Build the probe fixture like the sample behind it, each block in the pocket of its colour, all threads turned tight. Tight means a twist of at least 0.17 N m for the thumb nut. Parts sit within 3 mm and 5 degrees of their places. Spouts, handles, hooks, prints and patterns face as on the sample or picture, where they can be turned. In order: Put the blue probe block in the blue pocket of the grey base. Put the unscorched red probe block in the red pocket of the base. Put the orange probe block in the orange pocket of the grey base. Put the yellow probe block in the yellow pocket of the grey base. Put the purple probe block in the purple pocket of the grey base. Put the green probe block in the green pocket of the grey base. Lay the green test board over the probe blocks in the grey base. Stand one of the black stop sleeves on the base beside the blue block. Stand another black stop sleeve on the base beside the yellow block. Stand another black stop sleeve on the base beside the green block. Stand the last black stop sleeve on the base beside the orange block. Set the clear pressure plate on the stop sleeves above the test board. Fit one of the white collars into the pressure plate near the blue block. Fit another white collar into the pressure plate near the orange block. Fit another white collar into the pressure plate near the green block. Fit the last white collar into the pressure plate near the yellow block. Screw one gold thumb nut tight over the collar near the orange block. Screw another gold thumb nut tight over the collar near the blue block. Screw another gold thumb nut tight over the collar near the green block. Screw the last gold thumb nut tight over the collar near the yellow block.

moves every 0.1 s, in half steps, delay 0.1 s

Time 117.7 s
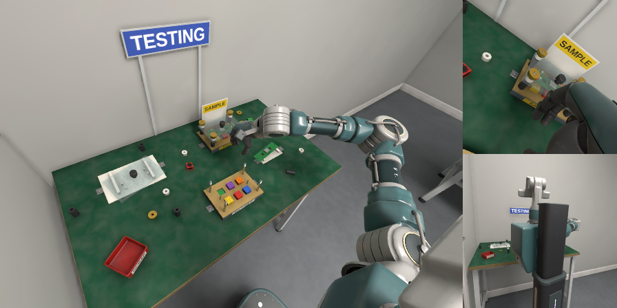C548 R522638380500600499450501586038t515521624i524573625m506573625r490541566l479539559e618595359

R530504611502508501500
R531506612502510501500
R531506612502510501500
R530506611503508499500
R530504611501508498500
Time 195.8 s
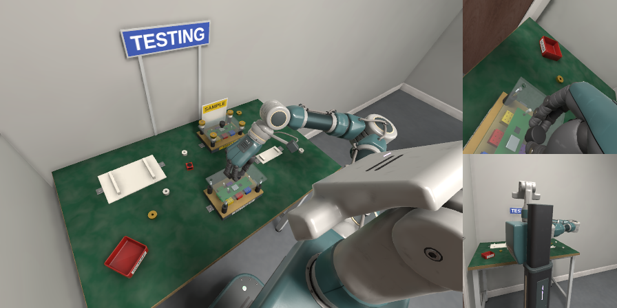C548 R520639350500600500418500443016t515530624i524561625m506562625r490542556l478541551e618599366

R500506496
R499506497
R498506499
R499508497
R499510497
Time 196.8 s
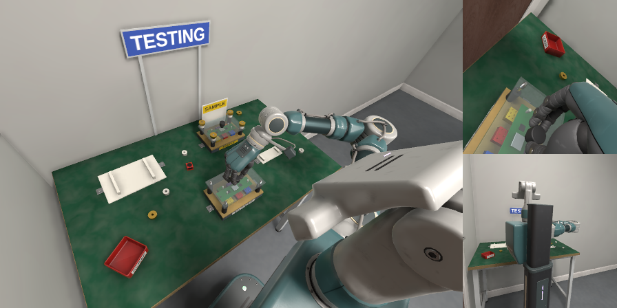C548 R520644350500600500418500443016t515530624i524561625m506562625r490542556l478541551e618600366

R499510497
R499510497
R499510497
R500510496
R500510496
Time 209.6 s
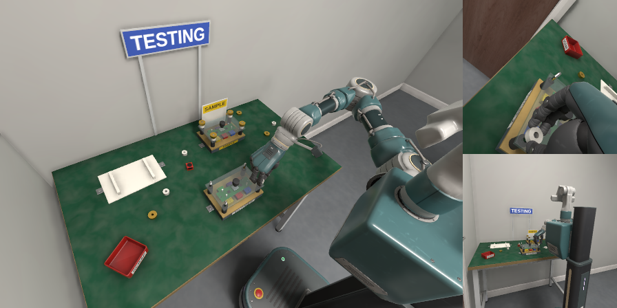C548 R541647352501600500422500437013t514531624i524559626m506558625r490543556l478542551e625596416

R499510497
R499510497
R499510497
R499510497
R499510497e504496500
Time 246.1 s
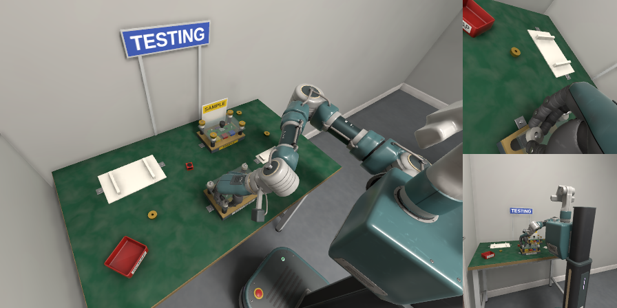C548 R511648331497600504407496536013t515531624i524559625m505559624r490543556l478542551e570596395

R499510497
R499508497
R499506497
R499506497
R499504497
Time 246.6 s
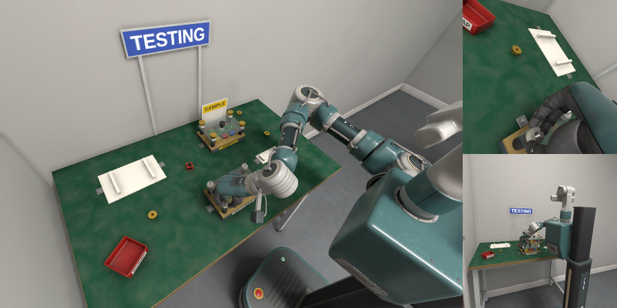C548 R511650331497600504407496536013t515531624i524559625m505559624r490543556l478542551e570597395

hold
hold
Rt500512497i499496499m500492496
R499500497500498500500t500503499i500499500m500498499
Rt500499500i500501500m500501500
Rt500499500i500502500m500502500
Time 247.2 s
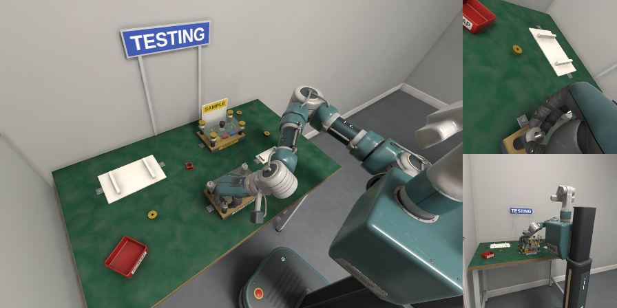C548 R510651331497600504407496536014t514530624i524559625m505559624r490543556l478542551e570597395

Rt500499500i500502500m500502500
Rt500498500i500503500m500502500
Rt500494500i500508500m500507500r500499502l500499501
R501494498t501490500i500511500m500511500r500498504l500499503
R502474497t501494500i500509500m501510501r500499503l501498506
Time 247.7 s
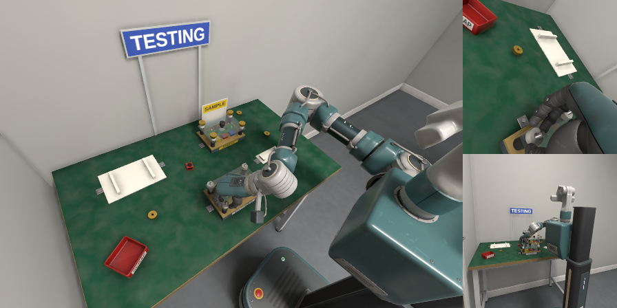C548 R510651331497600504407496535022t514526624i524564625m505563625r490543556l478541551e570597395

R502454497i500505500r500499506
R502462497l500499502
Rr500499505l500500502
Rr500500502
Rr500500502l501499502
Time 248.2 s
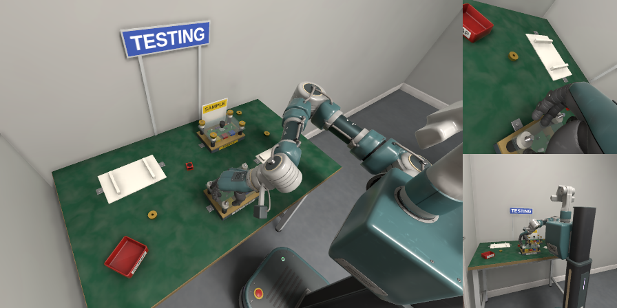C548 R511644331497600504407496535038t515520624i524573625m506573626r490540564l478539556e571594395

Rl500500502
Rt500499500i500502500m500499499
Rt500492502i499510502m499491495
Rt500481501i496521501m499475477
Rt500473499i495527499m500474462
Rt500476497i495521497m498483461
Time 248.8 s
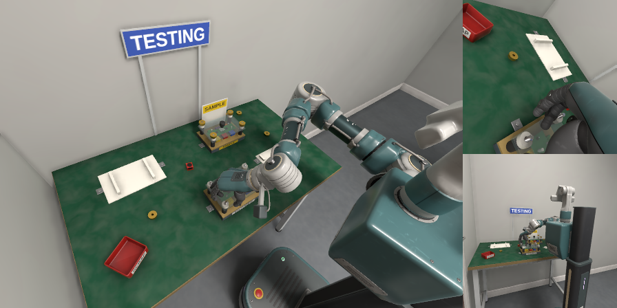C548 R511644331497600504407496535046t515512626i523584627m507560617r490540566l478539559e571594395

Ri496512497m500494477l501500500
Ri496504498m501499489
Rm501500494
hold
hold
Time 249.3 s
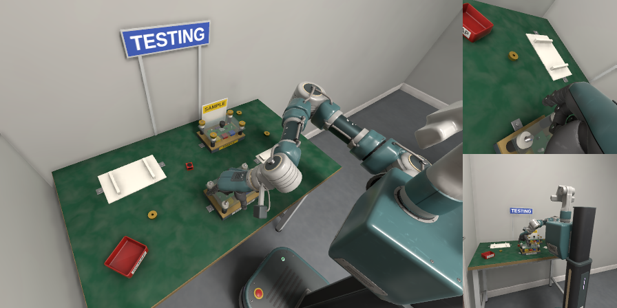C548 R511644331497600504407496535071t515488623i516604624m506544576r490540566l479539559e571594395

Ri500503499
hold
hold
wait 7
R502484517t500511501i500495501e518484513
R504468539t500516501i500489501
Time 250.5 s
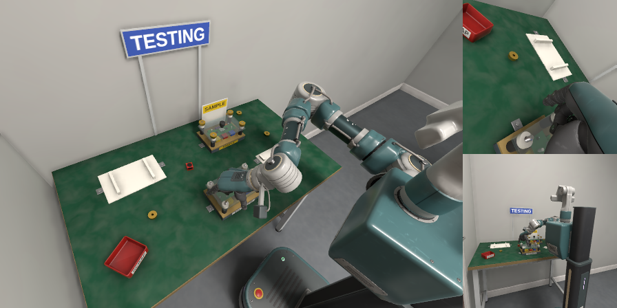C548 R511644331497600504407496535072t515488623i515605624m506544574r490540566l479539559e571594395

R509462569t500515501i500488501
R514470590t500513500i500491499
R515478607499500497500t500514500i500491499
R515484612t500513500i500489500
R515490612t500505500i500487500e599510544
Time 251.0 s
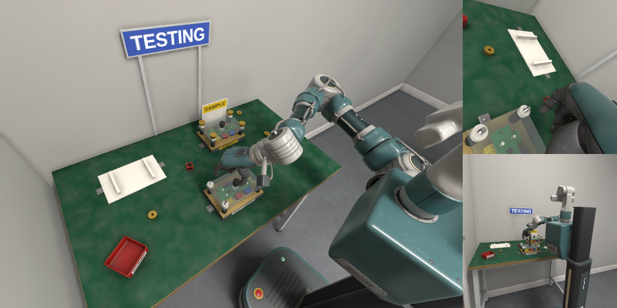C548 R512637346497600504407496535044t515508624i515590625m506544574r490540566l479539559e587591406

R515494612t500502500i500495500e595510535
R515494612t500502500i500495500e590510528
R514496614e587508521
R515494612498500499500t501500500i500498500e581508515
R514494614t500506499i500492499m500500498r500500499l500500499
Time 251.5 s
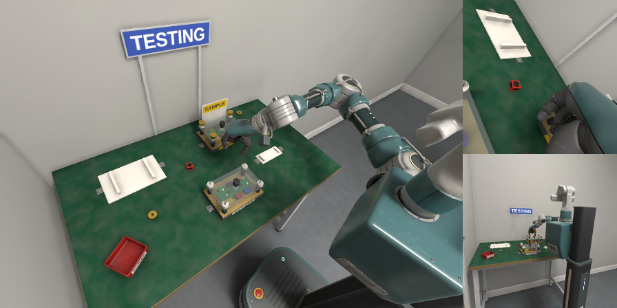C548 R517635378498600503406497535028t515518624i515576625m506544574r490540566l479539559e610593414

R514494614t500502500i500498500m501500500r499500500l500499500
R515496612t500508499i500492499m500500499r500500499l500500499
R515494612t500498500i500503500m500500501r500500501l500500501
R515494612501502498500
R515494612
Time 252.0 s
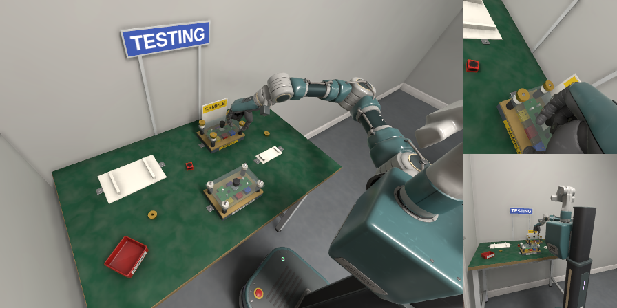C548 R520634404499600502406498535019t515523624i515570625m506543573r490540565l479539559e625596416

R515494612e516502500
R515494612500500500500e512500500
R514496614
R515502612
R514514609
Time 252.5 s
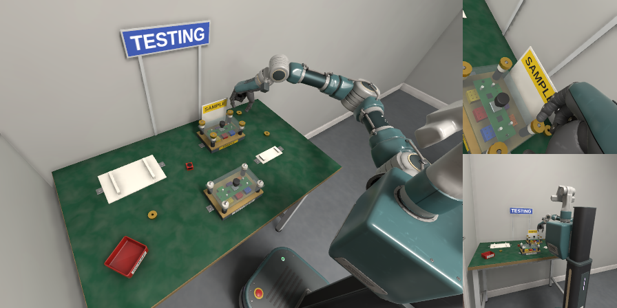C548 R525633436500600501407499536025t515519624i515575625m506543574r490540566l479539560e628597416

R516532603
R513552595501500498500
R511572582
R508586567500502500500e470534499
R506594547500502500500e477538496
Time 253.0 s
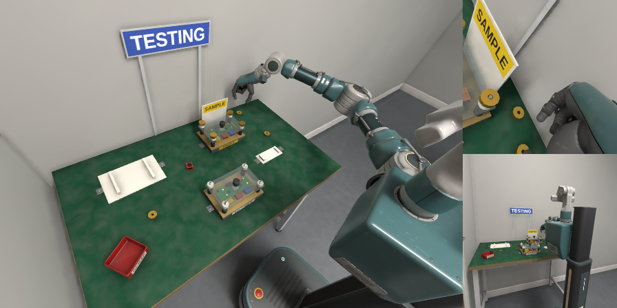C548 R528643462500600500407500536025t515519624i515575625m506543574r490540566l479539560e623603416

R505592528e481538496
R502578513
R503556504
R499528497500500500500
R500510496
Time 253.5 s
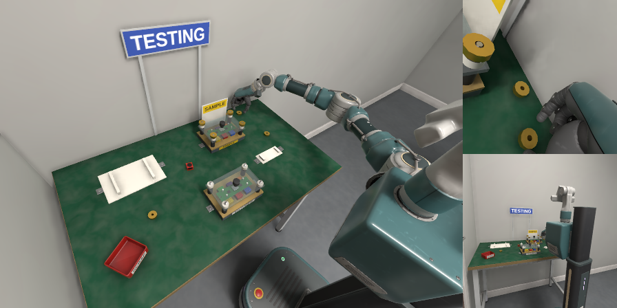C548 R529663470500600500407500536025t515519624i515575625m506544574r490540566l479539560e619611415

hold
hold
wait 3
R500496496
R502494497
hold
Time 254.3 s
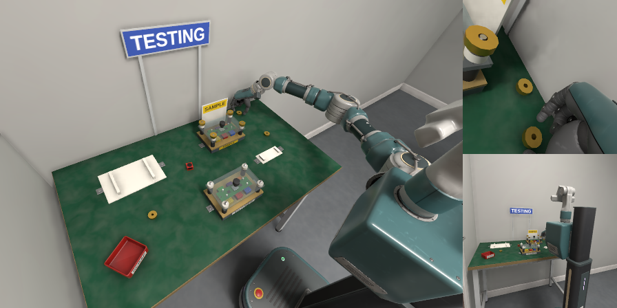C548 R529665469501600500407501536025t515519624i515575625m506543574r490540566l479539560e619612415

hold
hold
R500508496t500502501i500499501
R500514496t500504501i500497501
R500514496t500505500i500496500
Rt500505500i500494500
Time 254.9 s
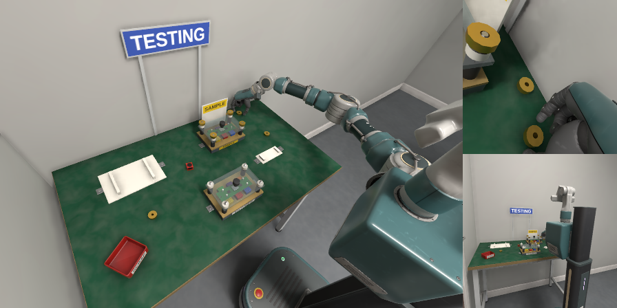C548 R530667469501600500407501536023t515521625i515574626m506543574r490540566l479539560e619612415

Rt500505500i500494500
Rt500504500
Rt500504500i500494500
Rt500505500i500494500
Rt500502500i500493500
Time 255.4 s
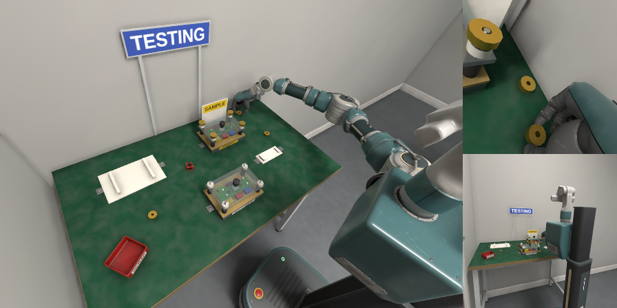C548 R529667469501600500407501536014t515527625i516567626m506543574r490540566l479539560e619613415

Rt500506498i500493497r500500499l500500499
Rt501513496i502487495m500500497r500500497l500500497
R499496497t502519494i503483494l501500497
R500480496500494500500m500500497r500500497
R499458490500490500500t501518495m500500497r500500497l501501498
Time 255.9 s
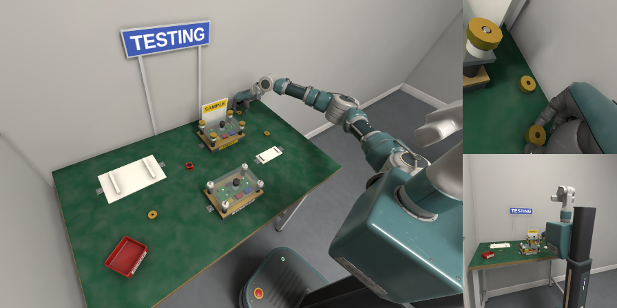C548 R529668469501600500407501536011t515528624i516564625m506544572r490540564l479539557e619613415

R499436477500488500500t501517495m500500497r500500497l501500498
R499422461500486500500m500500497r500500497l500500498
R500418438501486498500m500500497r500500497l500500498e525464505
R500422422501488498500
R500434406500488500500m500500497r500501497l500501498
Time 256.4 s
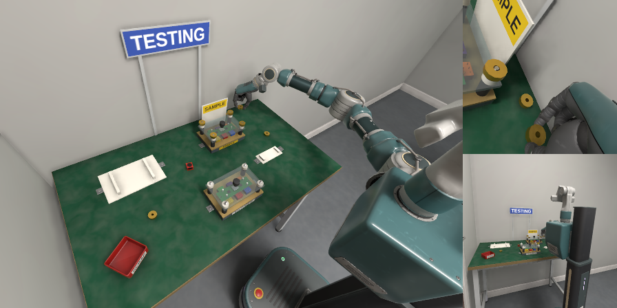C548 R529653462501600500404501527010t515529624i516564626m506544567r490540560l479540554e623607416

R499446399500486500500
R500460394500486500500m500500497l500501498
R498470389498486499500m500501498r499501499
R499478387498488499500e517486498
R499478387498488499500
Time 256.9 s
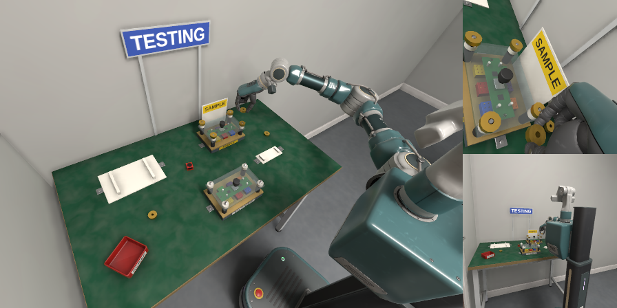C548 R529640438501600501401501515010t515529624i516564626m507544563r490541557l478541551e631602416

R499480387500486500500r500502499l500501500
R497480386499486502500
R499480387497486501500
R499480387498488499500
R499482387500488500500
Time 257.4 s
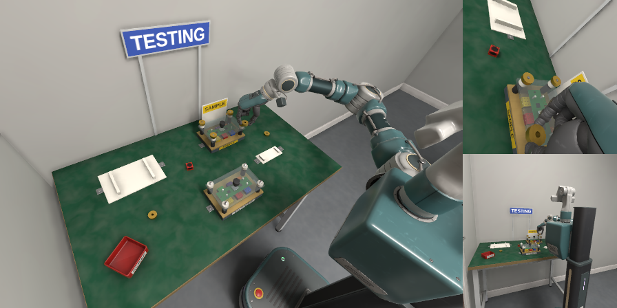C548 R529635410501600500400501504011t515529624i516564626m507545563r490543556l478542551e633599415

R497486386500486500500e477486501
R497494386498486499500e472484500
R498506389498486499500e469492501
R499524399500486500500
R500536415500488500500
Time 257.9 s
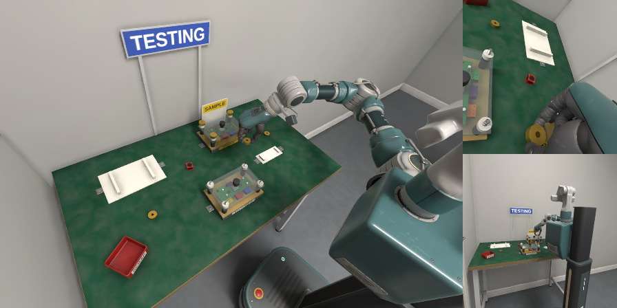C548 R528633384501600500400501494011t515529624i516564626m507545563r490543556l478542551e627596416

R499544444500490500500
R501544470498492499500
R500528491
hold
hold
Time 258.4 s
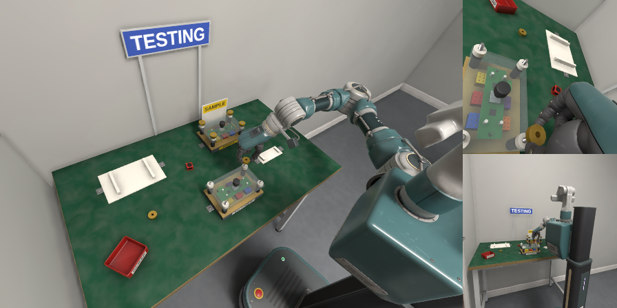C548 R528643370502600500401501485011t515529624i516564626m507545563r490543556l478542551e622601416

hold
R501500498
R502504497501500503500
R502508497
R502508497
R499508497
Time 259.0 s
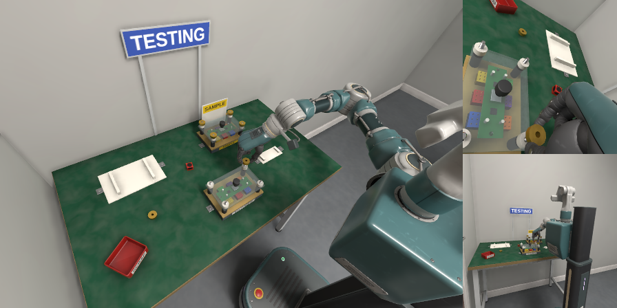C548 R528644370500600500401500485011t515529624i516564626m507545563r490543556l478542551e623601416

R499508497
R499508497
R501508498
R501510498
R499512497
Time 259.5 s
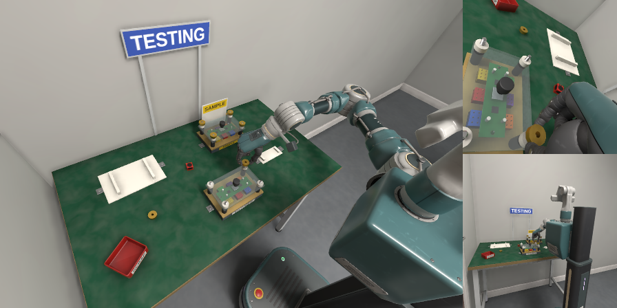C548 R528646370500600500401500485011t515529624i516564626m507545563r490543556l478542551e623602416

R499508497
R500504496
R499500497
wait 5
R505498498t501510497i501490497
R512498502501500498500t500502500i500498500
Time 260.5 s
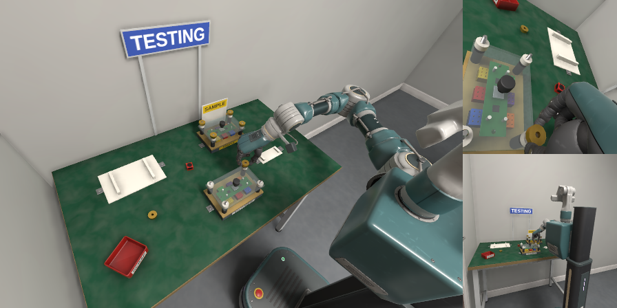C548 R528647370500600500401500485011t515529624i516564626m507545563r490543556l478542551e623603416

R522498514t500499500i500501500
R528498527t500497500
R534500529t500495500i501497499
R536502518t500496500i501494499
R533502498t500495500i502496498m500499503r500498502l500499502
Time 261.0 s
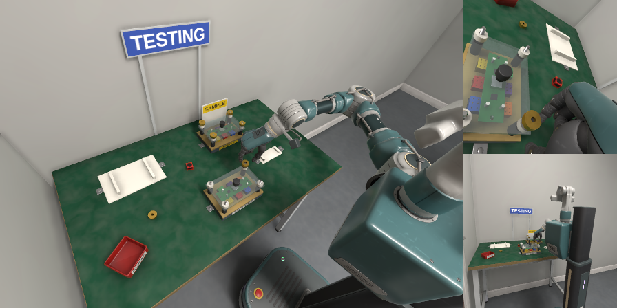C548 R533647374501600500401501485018t515527624i514574627m507545563r490543556l478542551e630603416

R525500480500498500500m500499507r500499503
R509498468m500498507r500498507l501498505
R496500459i500502500m500500506r500500505l500499504
R482500458i500505501m500500502r500499502l500500503
R472502464i499510502m500500502r500500502l500500502
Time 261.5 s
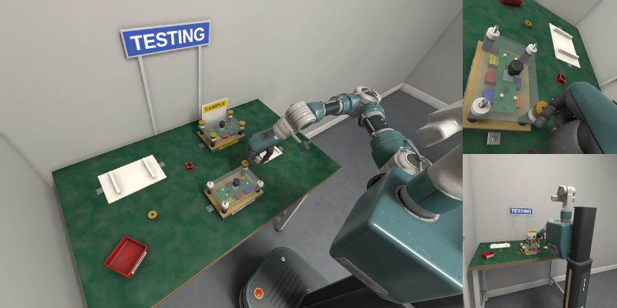C548 R538647372501600500401501485017t515522624i516565624m507543570r490541561l478540555e633603415

R467502481i499511502m500500502r500500502
R467500498500498500500i499511502r500500502l501500502
R478498515i499506501m500501502r500500502
R488498525i499500500
R503498531i500496500r500499501l500499501e525496500
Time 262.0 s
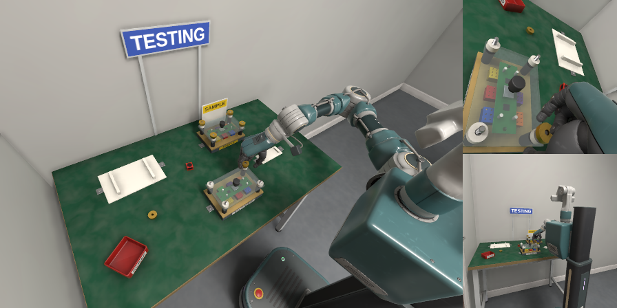C548 R531647368501600500401501483022t515522624i515576626m507543573r490541565l479540559e624604416

R515500534r500499501e533496498
R526500528i500495499e542494498
R532502516i500493499e539498496
R531500497i501492499e530500496
R525500480i502493499
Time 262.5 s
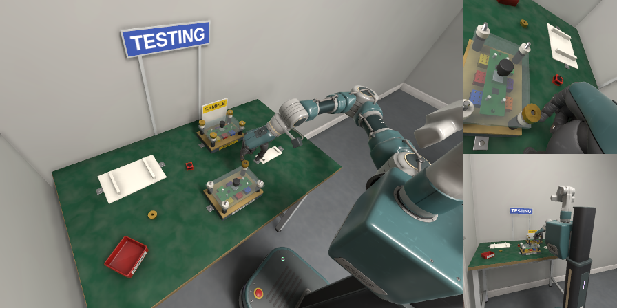C548 R535647375500600500401500484023t515522624i514575625m507544574r490540566l478539560e632603416

R511500467501498498500
R498502458
R482502458
R472502464i500507502
R468502480i499510502
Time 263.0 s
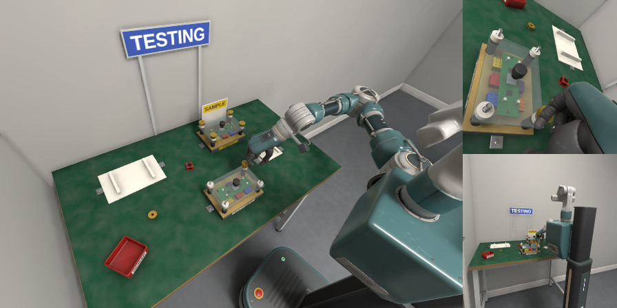C548 R537647369501600500401501483016t515522624i517562623m507544574r490540566l478539560e631603416

R468502496i498512502
R477500512i498509501
R489500524
R505500532i499501500
R515500534500498500500i500497500
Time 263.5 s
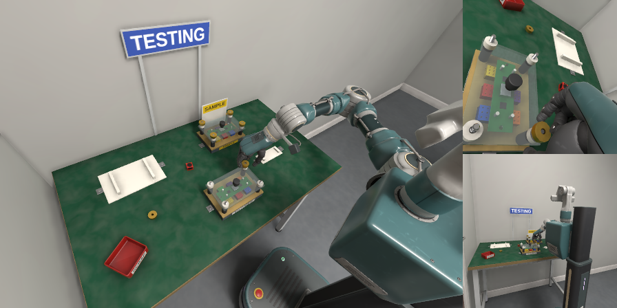C548 R531648369501600500401501483022t515522624i515575626m507544574r490540566l478539560e625604416

R526498528
R531500515i501492500
R530500496i501492499
R524500481i502492499
R512500466
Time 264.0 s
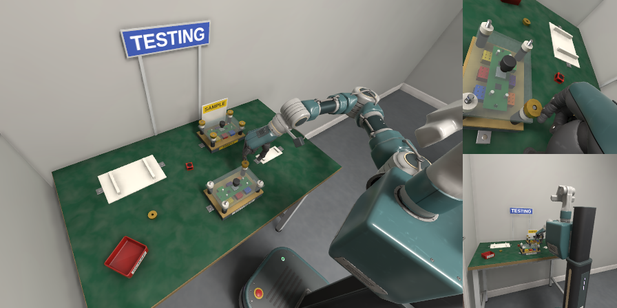C548 R536648376501600500402501483021t515522624i514573626m507544574r490540566l478539560e634604415

R498500458500498500500
R483502456i500502501e466494504
R472502464i500507501
R466502479i499510502
R466500495i499512502
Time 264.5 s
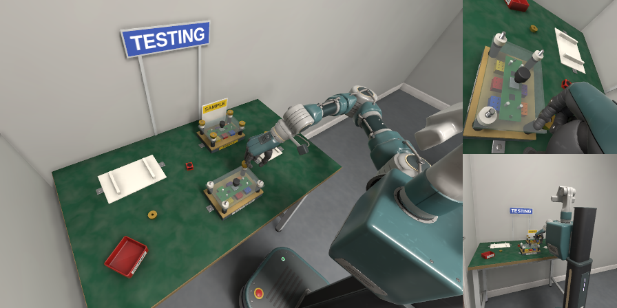C548 R536648367501600500402501482016t515522624i517562624m507544574r490540566l478539560e629603416

R477500512i498509501
R491500525i499506500
R507498536i499500500
R521498540i500497500
R533500530i500494500
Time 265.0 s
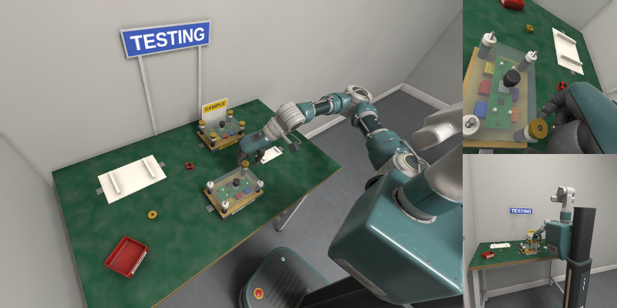C548 R531648371501600500402501481023t515522624i515577626m507544574r490540566l478539560e627604416

R537500512500498500500i501492499
R529500484i501493499
R515500465i501494499
R495502451
R476502448i500501500
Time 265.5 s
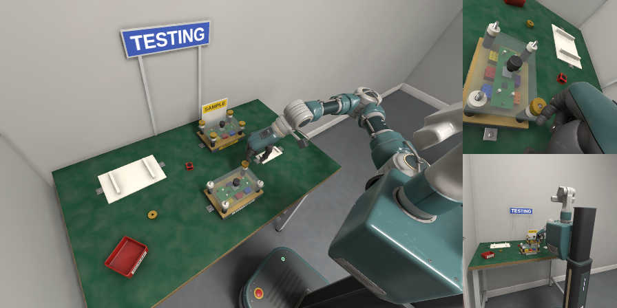C548 R538648373501600500402501481019t515522624i515567625m507544574r490540566l478539560e635604415

R464502462i500506501
R460502482i499510502
R469500510i499509502e479492500
R483498530i499507501e503492499
R506498542i500501500
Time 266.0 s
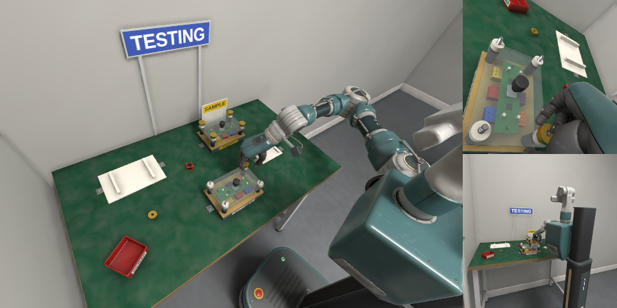C548 R531648367501600500402501481020t515522624i515571625m507544574r490540566l478539560e624604416

R522500542502498501500i500498500
R535500531
R540500511i500493499
R532500484i501493499
R516500463
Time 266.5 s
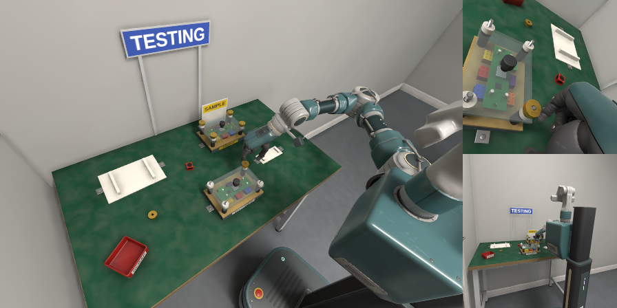C548 R535648376501600500402501480022t515522624i515575626m507544574r490540566l478539560e634604415

R493500450
R476500450
R462500461i500506501
R458500481500498500500i499510502
R467500509i499509501
